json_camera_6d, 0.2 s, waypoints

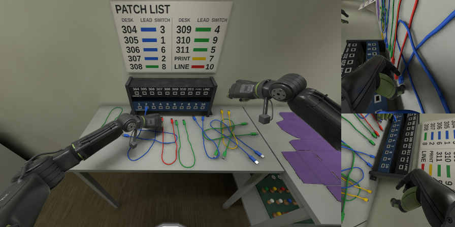R 303 -70 588, 33 11 94, -88 -31 35, 15, tips 15 25 125, 15 67 126, 6 43 74, -10 40 66, -22 39 60. L -85 61 737, -2 5 100, -100 4 -3, 15, tips 15 -25 124, 15 -68 125, 6 -43 74, -10 -40 66, -21 -39 60. Base. Head 0 42. Camera 1350, 0 -75 -67
{"right": {"position": [0.303, -0.070, 0.588], "rotation": [-0.329, 0.944, 0.001, -0.885, -0.309, 0.349], "gripper": 0.015, "thumb": [0.015, 0.025, 0.125], "index": [0.015, 0.067, 0.126], "middle": [0.006, 0.043, 0.074], "ring": [-0.010, 0.040, 0.066], "little": [-0.022, 0.039, 0.060]}, "left": {"position": [-0.085, 0.061, 0.737], "rotation": [0.037, 0.998, -0.054, -0.999, 0.036, -0.027], "gripper": 0.015, "thumb": [0.015, -0.025, 0.124], "index": [0.015, -0.068, 0.125], "middle": [0.006, -0.043, 0.074], "ring": [-0.010, -0.040, 0.066], "little": [-0.021, -0.039, 0.060]}, "base": [0.000, 0.000, 0.000], "head": [0.000, 0.726]}

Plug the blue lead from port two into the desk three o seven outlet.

{"right": {"position": [0.303, -0.070, 0.588], "rotation": [-0.329, 0.944, 0.001, -0.885, -0.309, 0.349], "gripper": 0.015, "thumb": [0.015, 0.026, 0.125], "index": [0.015, 0.068, 0.126], "middle": [0.006, 0.043, 0.075], "ring": [-0.010, 0.040, 0.067], "little": [-0.021, 0.039, 0.060]}, "left": {"position": [-0.085, 0.061, 0.737], "rotation": [0.037, 0.998, -0.054, -0.999, 0.036, -0.027], "gripper": 0.010, "thumb": [0.015, -0.029, 0.124], "index": [0.015, -0.064, 0.125], "middle": [0.006, -0.043, 0.074], "ring": [-0.010, -0.040, 0.066], "little": [-0.021, -0.039, 0.060]}, "base": [0.000, 0.000, 0.000], "head": [0.000, 0.726]}
